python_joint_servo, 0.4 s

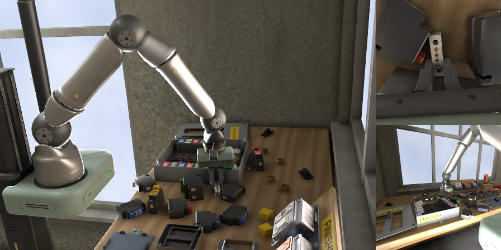R joints -7 39 13 110 -15 33 -75, 505 142 16, 0 0 -100, -97 -25 0, 15. Torso joints 549. Camera 779 -1079 703, -26 90 -36, 97 25 -7
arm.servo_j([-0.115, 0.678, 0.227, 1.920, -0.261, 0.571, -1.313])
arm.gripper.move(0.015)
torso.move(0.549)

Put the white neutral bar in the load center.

arm.servo_j([-0.091, 0.570, 0.261, 1.910, -0.219, 0.686, -1.353])
arm.gripper.move(0.000)
